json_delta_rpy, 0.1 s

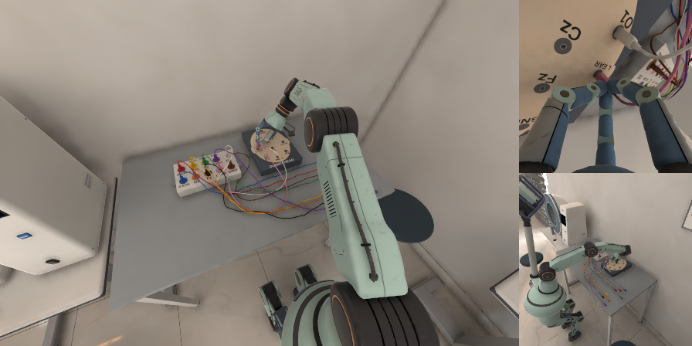R 607 -49 77, -7 63 -78, -11 77 63, 1, tips 0 -6 145, 8 5 147, -8 5 147. Base. Head -22 52. Camera 45 182 629, 57 -23 -79, -37 -93 0

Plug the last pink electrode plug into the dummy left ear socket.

{"arm": {"position": {"x": -0.1, "y": -0.3, "z": -2.2}, "grip": 0.00}}
